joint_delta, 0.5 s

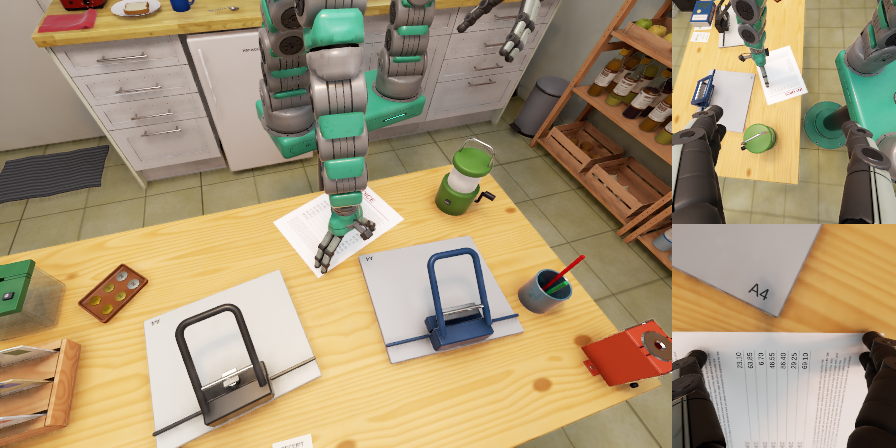R joints 9 9 -2 31 17 8 55, 539 -270 807, 14 2 -99, 23 -97 1, 126, tips 0 -91 135, 12 88 138, -12 89 137. L joints -20 -2 20 21 -6 30 7, 440 79 1211, -2 -58 -81, -98 17 -9, 126, tips 0 75 145, 12 -74 147, -12 -74 147. Camera 884 -510 1487, -51 30 -81, 47 88 3

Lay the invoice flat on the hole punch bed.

R502502501496491503487500t500508505i500494503m500495503
